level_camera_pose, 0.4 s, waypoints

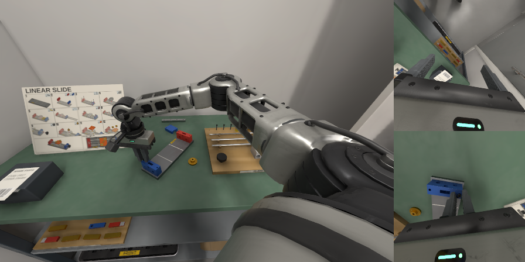R -207 383 349, 0 100 0, -99 0 13, 15. L -451 146 13, 0 100 0, -73 0 -68, 110. Base. Head -43 36. Camera 447, 0 59 81, 100 0 0
R448596337500600500401500513015 L387536253500600500427500432110 B500500500 E500500

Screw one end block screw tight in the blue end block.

R448596337500600500412500453000 L387537253
